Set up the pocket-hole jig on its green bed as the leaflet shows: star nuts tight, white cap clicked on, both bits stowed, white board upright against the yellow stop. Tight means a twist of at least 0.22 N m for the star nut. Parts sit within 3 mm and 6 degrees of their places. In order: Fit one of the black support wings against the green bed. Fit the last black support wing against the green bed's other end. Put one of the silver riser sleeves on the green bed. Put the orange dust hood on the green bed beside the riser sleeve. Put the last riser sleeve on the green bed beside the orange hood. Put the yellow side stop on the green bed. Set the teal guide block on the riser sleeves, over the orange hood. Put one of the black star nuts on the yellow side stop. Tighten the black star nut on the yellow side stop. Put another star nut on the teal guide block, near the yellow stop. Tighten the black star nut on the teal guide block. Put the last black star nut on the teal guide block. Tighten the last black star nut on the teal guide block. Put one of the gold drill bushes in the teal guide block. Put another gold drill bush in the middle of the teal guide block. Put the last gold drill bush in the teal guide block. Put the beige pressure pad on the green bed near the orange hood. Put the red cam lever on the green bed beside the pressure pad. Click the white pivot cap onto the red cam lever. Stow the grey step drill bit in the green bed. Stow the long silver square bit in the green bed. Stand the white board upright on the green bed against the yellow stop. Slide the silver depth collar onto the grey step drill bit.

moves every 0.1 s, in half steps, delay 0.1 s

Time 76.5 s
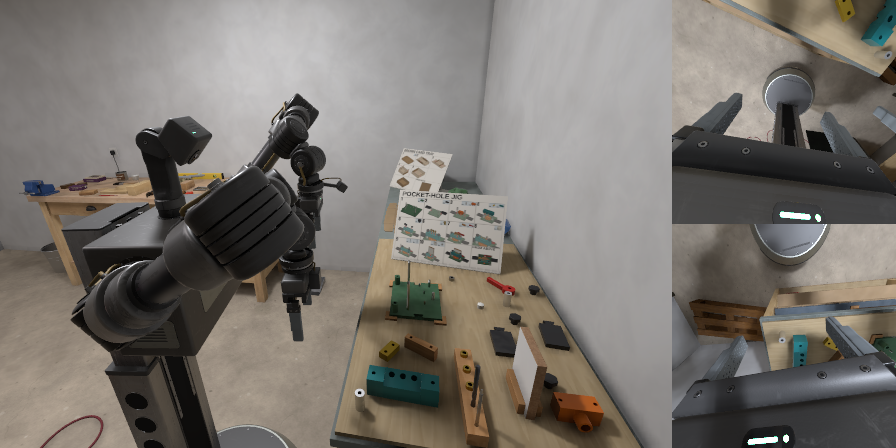C522 R476615394500600500509500600110e472533334 L481596460500600500492500400110e472516523

hold
R501500498500502500500 L500500504500498500500
R503502493500506500476e494494495 L500500509500494500500
R511508476500516500500e481488483 L503500528500484500500
R520514456500528500500e474488466 L503500552500472500500
R532530433500542500500e477510448 L505500577500458500500
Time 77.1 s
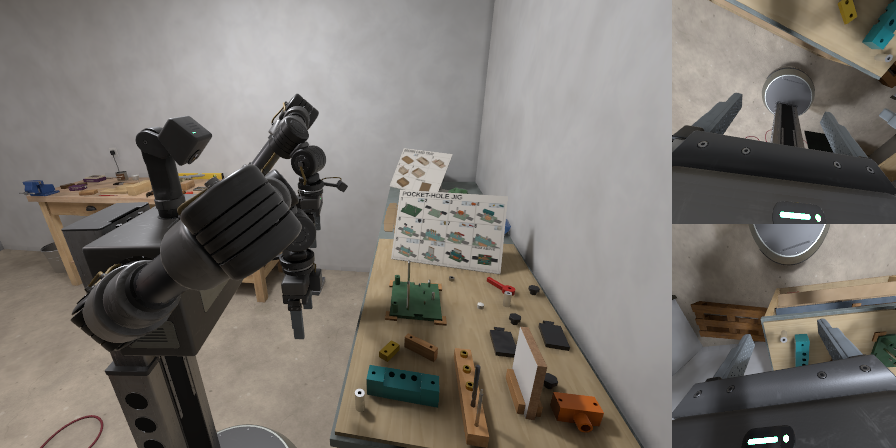C522 R478617390500600500518500598086e470532331 L482596465500600500501500400110e471517528

R539550419500552500500e483524442 L505500595500448500500e457508584
R542576413500556500500e492542441 L508500598500444500500e447504583
R539596419500554500500e504558447 L507498591500448500500e451508574
R531604431500546500500 L504498574500458500500e466514559
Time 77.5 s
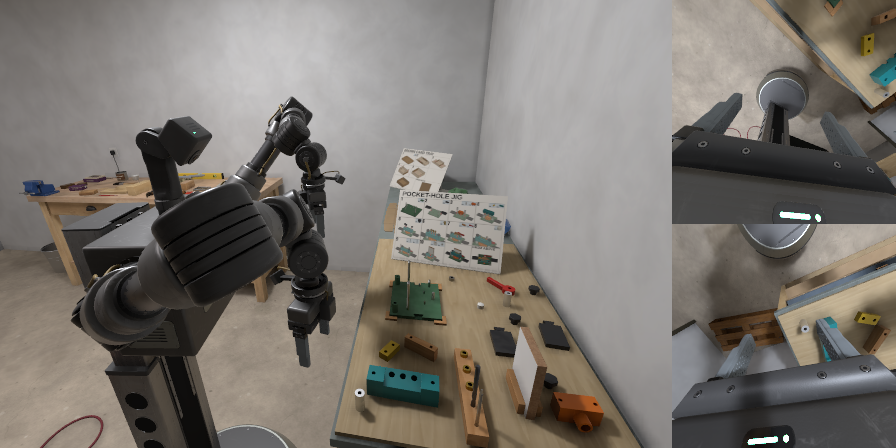C522 R485627377499600500546500589086e468539320 L483596481500600499531499405110e462519543

R524602447498534499500 L504500554502470501500e478514543
R517586464499522497500 L504500535502480501500e483506523
R511566481499512497500 L502500519e485498509
R504540491501506498500 L500498509501494498500e488494501
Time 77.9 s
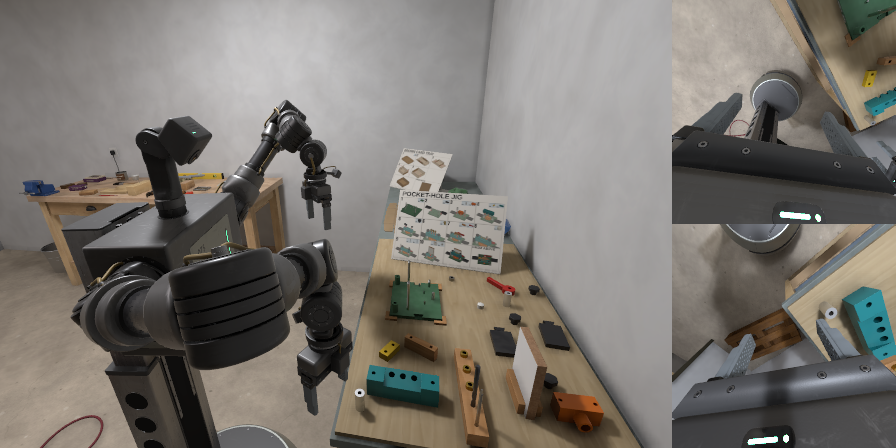C522 R490646367500600500565500576086e471551315 L484596491500600500549500413110e459521549

R499522497 Le496494500
L499500502
hold
R502500501
